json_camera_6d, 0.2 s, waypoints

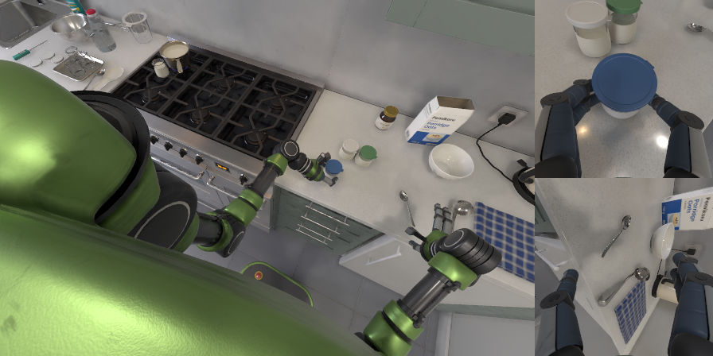R 508 157 715, 40 -28 87, 34 -84 -42, 126, tips 0 -75 146, 12 74 147, -12 74 147. L 253 -26 896, 73 3 68, 37 82 -43, 54, tips 0 34 145, 12 -36 147, -12 -37 147. Camera 824, 0 -46 -89
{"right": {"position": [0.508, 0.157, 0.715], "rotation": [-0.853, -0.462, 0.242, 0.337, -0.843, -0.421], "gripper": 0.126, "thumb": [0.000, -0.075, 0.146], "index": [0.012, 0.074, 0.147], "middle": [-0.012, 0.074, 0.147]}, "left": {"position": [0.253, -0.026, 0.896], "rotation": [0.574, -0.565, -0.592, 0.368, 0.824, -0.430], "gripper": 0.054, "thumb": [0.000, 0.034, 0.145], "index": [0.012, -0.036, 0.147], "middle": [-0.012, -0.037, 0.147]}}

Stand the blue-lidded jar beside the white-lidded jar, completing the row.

{"right": {"position": [0.508, 0.157, 0.715], "rotation": [-0.853, -0.462, 0.242, 0.336, -0.842, -0.421], "gripper": 0.126, "thumb": [0.000, -0.075, 0.146], "index": [0.012, 0.074, 0.147], "middle": [-0.012, 0.074, 0.147]}, "left": {"position": [0.255, -0.060, 0.886], "rotation": [0.572, -0.559, -0.600, 0.352, 0.828, -0.436], "gripper": 0.039, "thumb": [0.000, 0.016, 0.141], "index": [0.012, -0.021, 0.144], "middle": [-0.012, -0.021, 0.144]}}
